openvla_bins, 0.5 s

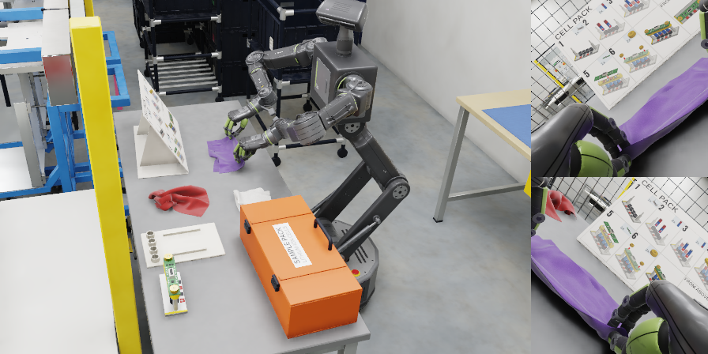R -140 -172 2469, -35 85 39, -84 -10 -54, 0, tips 16 43 122, 24 56 124, 6 54 123, -10 43 56, -22 42 51. L -93 -67 2310, -37 79 49, 93 27 26, 0, tips 17 -43 123, 23 -58 125, 6 -56 124, -10 -43 56, -22 -42 51. Base. Camera 1257, 3 -83 -55

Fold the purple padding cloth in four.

132 132 132 126 127 130 1 128 128 128 128 128 128 128 128 128 128 128 128 128 128 128 132 132 132 129 126 131 0 128 128 128 128 128 128 128 128 128 128 128 128 128 128 128 128 128 128
